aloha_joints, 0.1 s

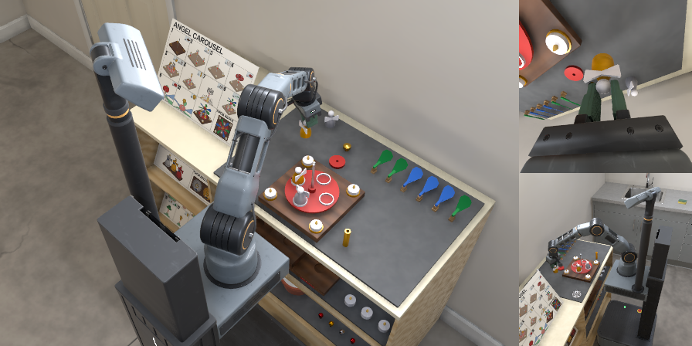R joints -21 39 83 -11 50 49, 590 176 147, 19 -8 -98, 36 93 -1, 19. Torso joints 496. Base. Camera -457 -639 1421, 46 46 -76, 69 -72 -2
[-0.369, 0.684, 1.449, -0.192, 0.865, 0.852, 0.21, 0.496, 0.000, 0.000, 0.000]

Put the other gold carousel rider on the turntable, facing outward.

[-0.275, 0.586, 1.552, -0.223, 0.898, 1.079, 0.15, 0.496, 0.000, 0.000, 0.000]
